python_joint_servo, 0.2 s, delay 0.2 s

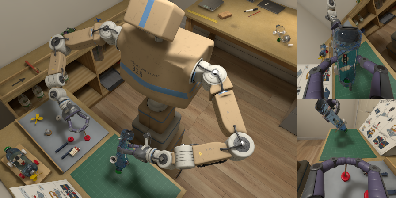R joints 61 60 -86 97 -16 30 144, 429 -168 102, 23 90 -36, 97 -25 0, 0, tips 0 -7 129, 0 5 130. L joints 73 49 -83 104 -34 21 109, 407 76 162, 5 -88 -46, -75 27 -61, 45, tips 0 33 145, 0 -29 146. Torso joints 538. Base. Camera 710 410 1087, -50 -34 -79, -56 83 0
right.servo_j([1.065, 1.041, -1.508, 1.686, -0.286, 0.516, 2.519])
right.gripper.move(0.000)
right.move_thumb(0.000, -0.007, 0.129)
right.move_index(0.000, 0.005, 0.130)
left.servo_j([1.282, 0.850, -1.441, 1.811, -0.587, 0.374, 1.902])
left.gripper.move(0.045)
left.move_thumb(0.000, 0.033, 0.145)
left.move_index(0.000, -0.029, 0.146)
torso.move(0.538)
base.move(0.000, 0.000, 0.000)

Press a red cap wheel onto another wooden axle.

right.servo_j([1.050, 1.028, -1.511, 1.667, -0.278, 0.520, 2.505])
right.move_thumb(0.000, -0.005, 0.128)
right.move_index(0.000, 0.001, 0.128)
left.gripper.move(0.030)
left.move_thumb(0.000, 0.017, 0.141)
left.move_index(0.000, -0.005, 0.139)
